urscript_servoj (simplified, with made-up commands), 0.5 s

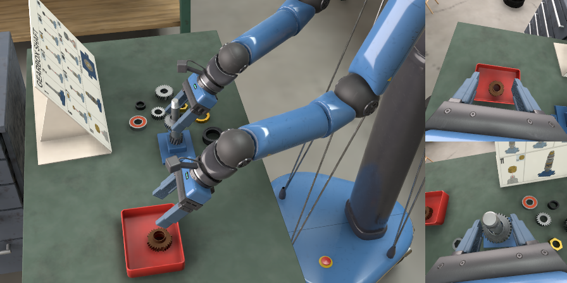R joints -36 14 77 -25 -56 -141, 586 61 113, 67 6 -74, 9 -100 0, 58. L joints 21 17 81 18 -60 153, 663 371 157, 67 -4 -74, -6 -100 0, 68. Torso joints 845. Base. Camera 740 1128 1155, -16 -67 -72, -98 21 3
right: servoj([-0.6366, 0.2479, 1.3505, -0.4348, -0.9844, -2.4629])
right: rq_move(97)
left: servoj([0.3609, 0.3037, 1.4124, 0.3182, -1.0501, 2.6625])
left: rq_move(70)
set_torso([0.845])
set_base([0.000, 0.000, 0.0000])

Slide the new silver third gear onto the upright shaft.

right: servoj([-0.6361, 0.2650, 1.2069, -0.4761, -0.8699, -2.3936])
right: rq_move(126)
left: servoj([0.3612, 0.3028, 1.4138, 0.3187, -1.0504, 2.6623])
set_base([0.000, 0.000, -0.0002])
